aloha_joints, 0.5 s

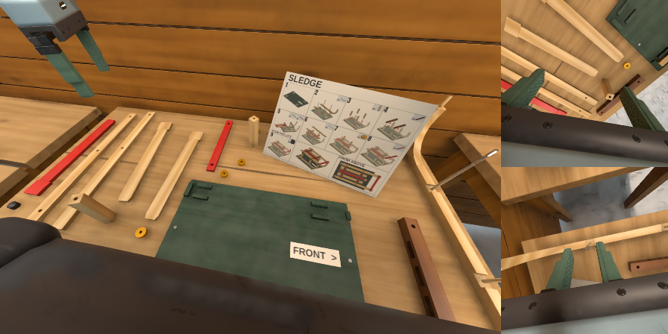R joints 145 51 -113 65 -96 99 -81, 589 -532 280, 0 -37 -93, -100 -1 0, 33. L joints 156 58 -106 88 -71 107 -35, 499 399 352, -1 0 -100, -91 -42 1, 110. Torso joints 378. Base. Head 10 52. Camera 198 13 513, 60 11 -79, 18 -98 0
[2.728, 1.013, -1.853, 1.535, -1.239, 1.868, -0.613, 1.00, 2.530, 0.883, -1.969, 1.142, -1.676, 1.720, -1.409, 0.30, 0.378, 0.000, 0.000, 0.000, 0.178, 0.910]

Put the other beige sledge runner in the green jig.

[2.728, 1.013, -1.853, 1.535, -1.239, 1.868, -0.613, 1.00, 2.453, 0.914, -1.973, 1.195, -1.697, 1.645, -1.357, 0.30, 0.378, 0.000, 0.000, 0.000, 0.178, 0.910]
